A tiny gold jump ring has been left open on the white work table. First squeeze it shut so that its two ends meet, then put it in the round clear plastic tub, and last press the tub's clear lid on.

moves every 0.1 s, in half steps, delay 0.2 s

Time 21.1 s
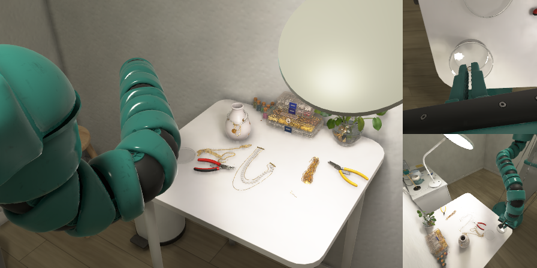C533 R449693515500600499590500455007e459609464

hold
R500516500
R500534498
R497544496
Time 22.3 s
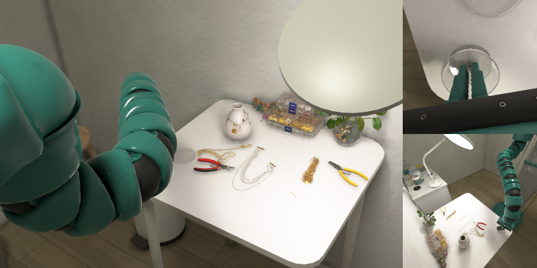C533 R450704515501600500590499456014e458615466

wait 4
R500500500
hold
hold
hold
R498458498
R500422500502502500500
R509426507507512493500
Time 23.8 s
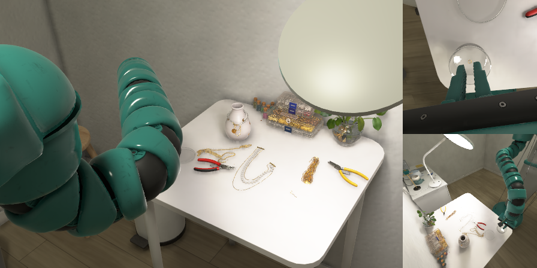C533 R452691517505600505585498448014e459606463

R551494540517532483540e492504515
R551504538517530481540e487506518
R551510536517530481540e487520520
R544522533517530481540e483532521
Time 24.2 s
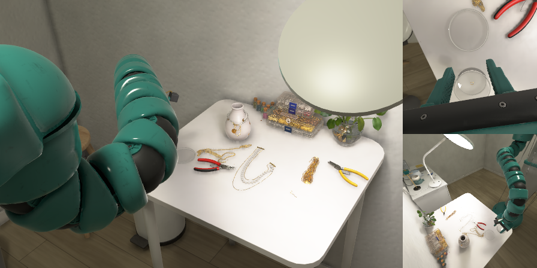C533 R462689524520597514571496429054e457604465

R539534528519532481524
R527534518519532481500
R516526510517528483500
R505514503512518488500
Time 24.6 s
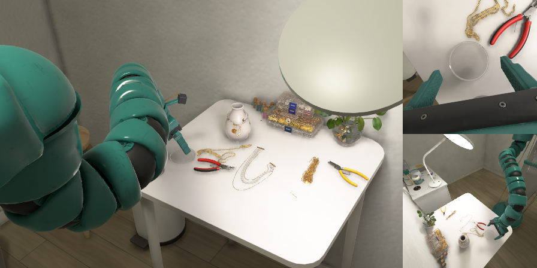C533 R473694532538591519550497413096e452612471

hold
hold
hold
R498510498
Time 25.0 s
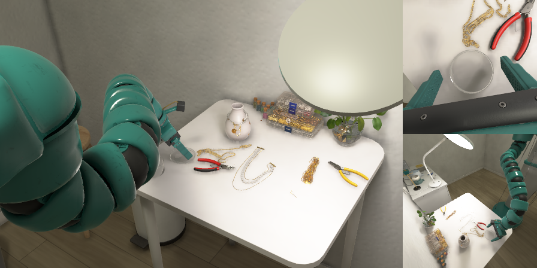C533 R474697533546587520540500408096e449615471

R496520501
R494526501
R496524501
R500520498
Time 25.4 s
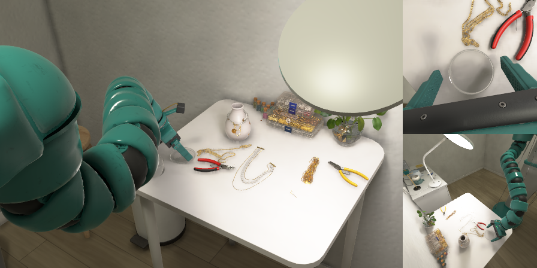C533 R474700533546587520540500408096e448619471

R498514498
R498506498
hold
hold
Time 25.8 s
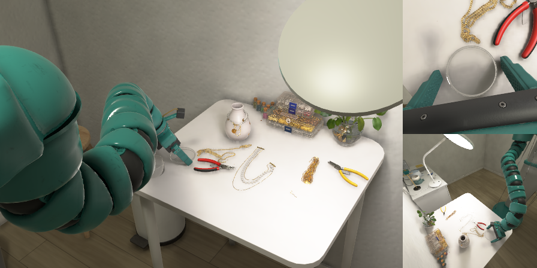C533 R474704533546586520540500408096e448622471

R500504498500500500495
hold
hold
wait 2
R499504496498500500495
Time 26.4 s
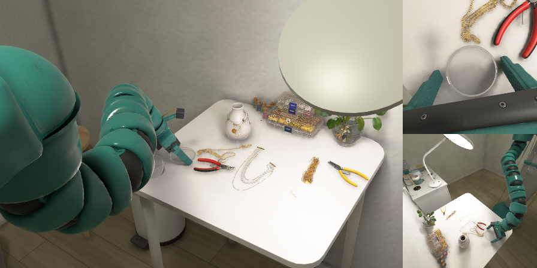C533 R473704533546586520540500408091e448622471

hold
R499504496500500500495
hold
R499504496498500500495
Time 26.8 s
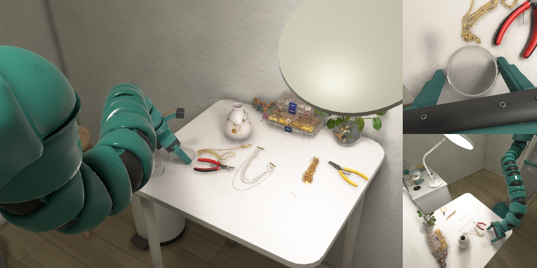C533 R473704533546586521540500408082e448622471

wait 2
R499502496
R500492498
R500482498
R500482498
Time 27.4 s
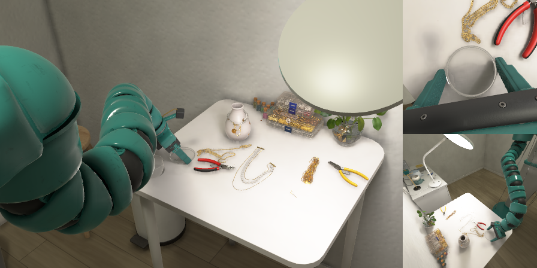C533 R473703533546586520540500408081e448621471

hold
hold
hold
R499484494496508513508
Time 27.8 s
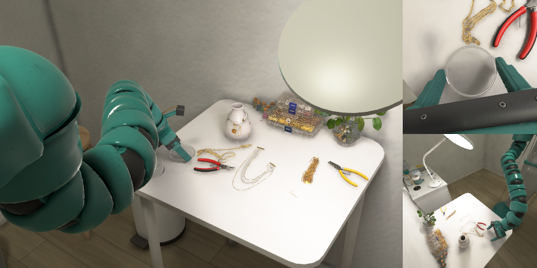C533 R474701533546586520540499408081e448619471

R498472490490514526500
R500468486487514533500
R499474482487514535500
R500478478489514534500
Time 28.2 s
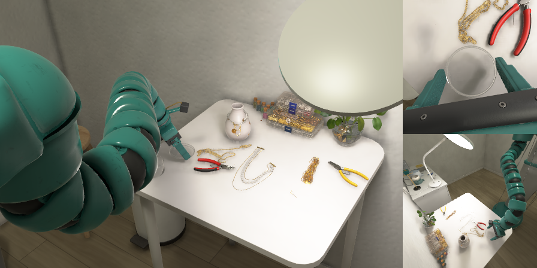C533 R473698532537592514534500406081e451618472

R500482474489514534500
R499480472489514534500
R501484469492516536500
R500486465492516536500e559504486
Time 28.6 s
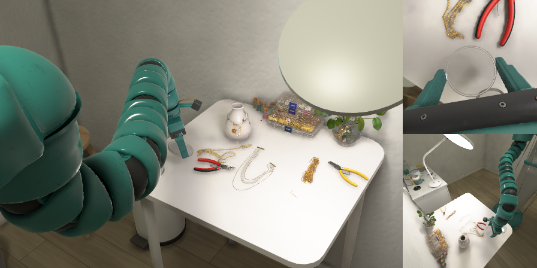C533 R473694527514599504525500403081e461618471

R502486465492514536500e569484489
R502488463494514536500e576480481
R500488462494516536500e571492474
R499488460496516535500e572502470
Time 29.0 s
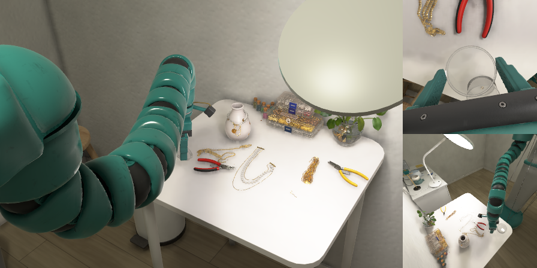C533 R473691520489599498515500401081e472619468

R500490462498514537500e573504464
R502492461498516537500e573508462
R502494461498516537500e568512458
R498496462500514536500e566512459
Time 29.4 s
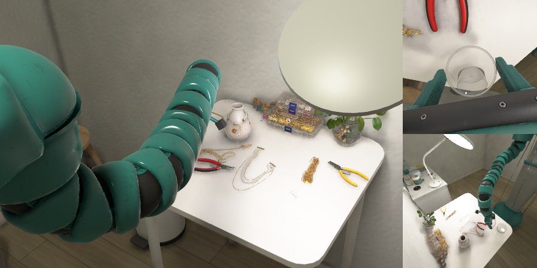C533 R473690512462592499502500400081e490619458

R500498462500514536500e562516455
R501498467502516536500e557518454
R499502470504516536500e556524456
R499504472504516536500e547544454
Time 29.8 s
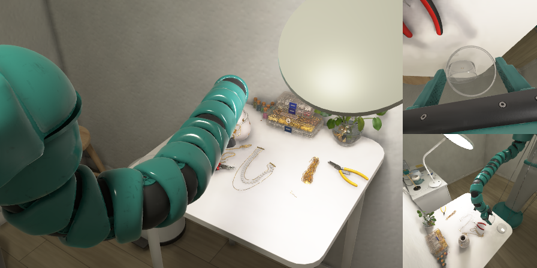C533 R473690504439579505491500400081e502622449

R500506478504516536500
R499508484506514536500
R498512486506514536500e509598458
R496518488508514533500
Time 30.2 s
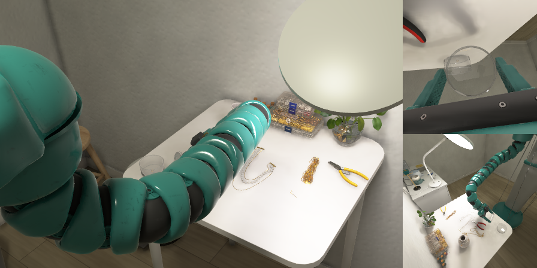C533 R473691499422561515481500402081e510634439

R498522490507514531500
R511518492506510521500
R525510494
R533508492
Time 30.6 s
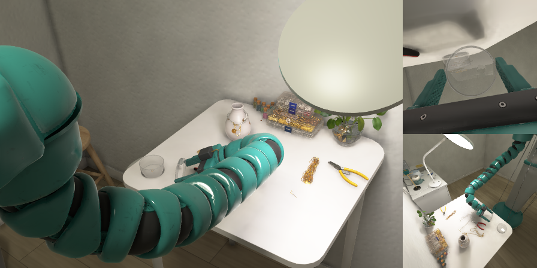C533 R474695497413542526472500404081e511649432

R533508491497500496500
R535506490496500488500
R533506489494500477500
R531506489492500467500e490492489
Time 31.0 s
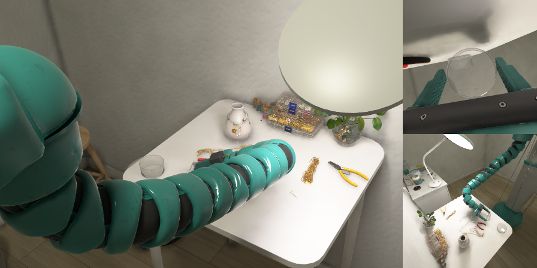C533 R482697495414545525471500404081e516646433

R529506491490500463500e472496492
R523506492490500461500e460502503
R521506492490500461500e449504508
R517508495490500461500e440506520
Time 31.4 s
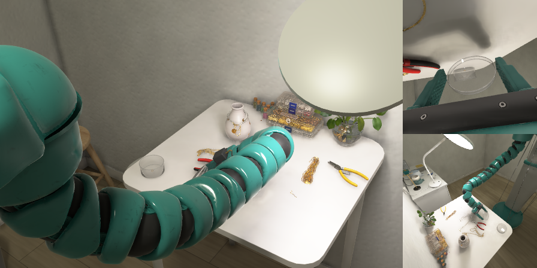C533 R488698494428567521472500404081e511645431

R515510493488498462500e437500527
R509514494487500460500e432490528
R507514495487500460500e429482526
R506510497489498459500e423482527
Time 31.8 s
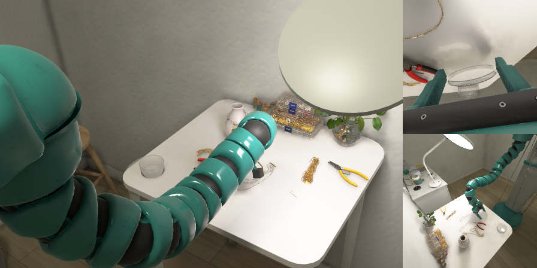C533 R493700492450585515471500404081e497646435

R506512497487498460500
R502512498487498460500
R498512498487498460500
R498510498489500457500
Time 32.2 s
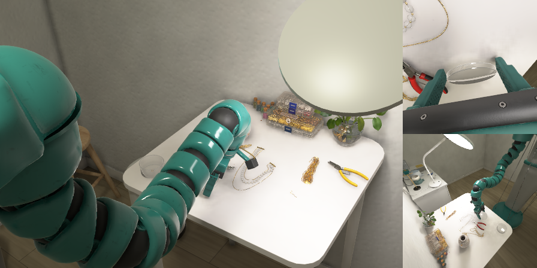C533 R494702492472595509471500404081e485643440

R496512499490500461515
R494508499492498475500
hold
hold
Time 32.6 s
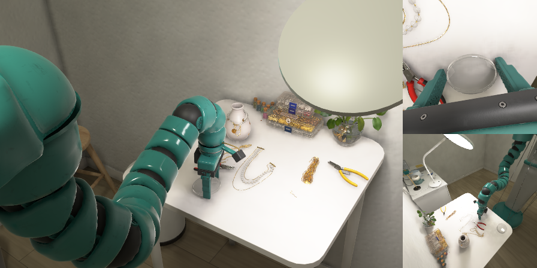C533 R494704492497600501471500404081e467644445

hold
hold
hold
hold
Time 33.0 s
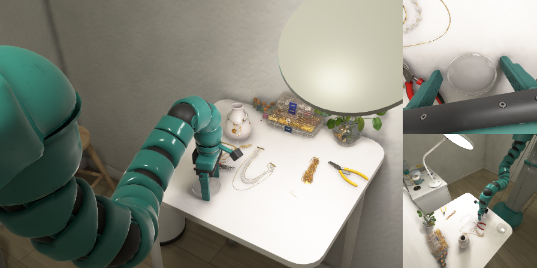C533 R494704492500600500471500404096e465645446

hold
R484500503
R470502505500500498460
R476502504500500498460
R488500502500500500460
hold
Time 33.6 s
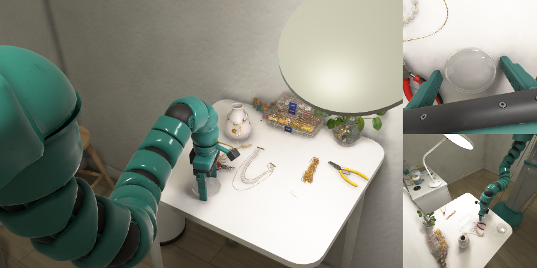C533 R491705492500600500471500404096e461645446

hold
R498500500500500500460
R498496500500500500490
R498482500500500500490
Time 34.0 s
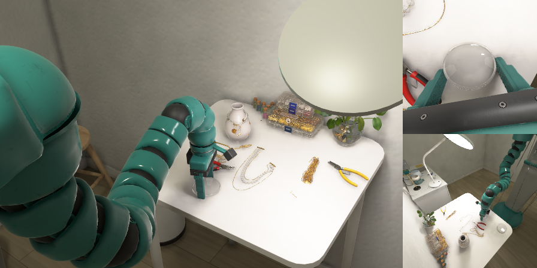C533 R491705492500600500471500404080e462645446

R496464501500500500490
R489454506
R475452510e497460507
R453458522e489458506
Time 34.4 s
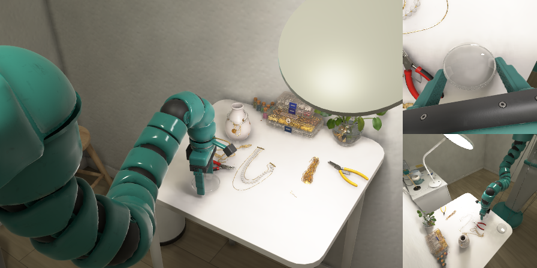C533 R490699493500600500471500404080e461642447

R433462533e484462511
R417472540e476472516
R416480542e475480518
R416488542e476486524
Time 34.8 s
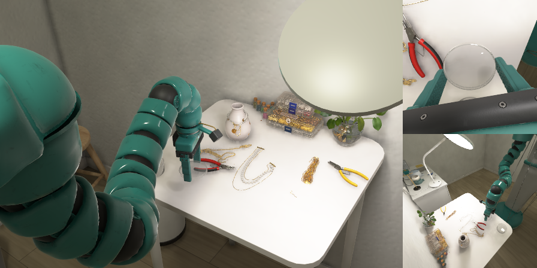C533 R480692499500600499472499404080e459635449

R414494543e476488526
R414498543e474490529
R418502542502500500500e483484529
R431510534e494480525
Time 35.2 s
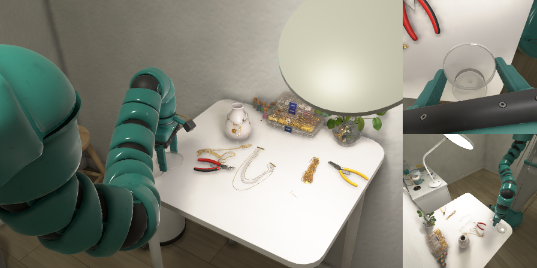C533 R460690509500600499471499404080e452631456

R451512524e503480520
R473510510e506490509
hold
hold
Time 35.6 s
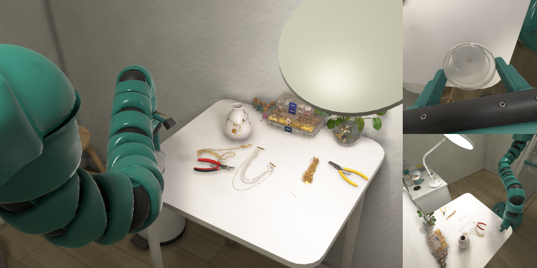C533 R450692515501600500471500404080e452627460

R500498498
hold
R498502500
R498508500e509496503
